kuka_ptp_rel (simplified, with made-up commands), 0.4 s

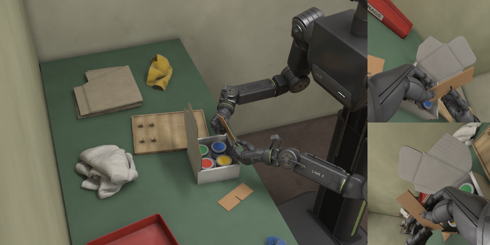R joints -14 12 9 105 100 -55 29, 431 -151 167, 11 97 22, 94 -3 -35, 0, tips 13 35 104, 20 46 105, 6 46 105, -8 33 51, -18 33 46. L joints 19 29 -63 108 -2 -19 137, 423 -88 144, 3 -100 -7, -94 -5 34, 2, tips 12 -31 105, 20 -45 105, 5 -46 106, -8 -36 47, -18 -35 42. Torso joints 802. Base. Camera 1160 945 1371, -34 -66 -67, -89 46 0

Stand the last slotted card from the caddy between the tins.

R: SET_ring({ring_x 0.0, ring_y -0.1, ring_z -1.1})
R: SET_little({little_x -0.2, little_y 0.6, little_z -1.0})
L: GRIP(17.3)
L: SET_thumb({thumb_x -0.1, thumb_y 7.7, thumb_z 0.2})
L: SET_index({index_x 0.1, index_y -8.5, index_z 0.1})
L: SET_middle({middle_x 0.0, middle_y -8.6, middle_z 0.1})
L: SET_ring({ring_x 0.1, ring_y 0.7, ring_z 3.1})
L: SET_little({little_x -0.3, little_y 1.0, little_z 2.6})
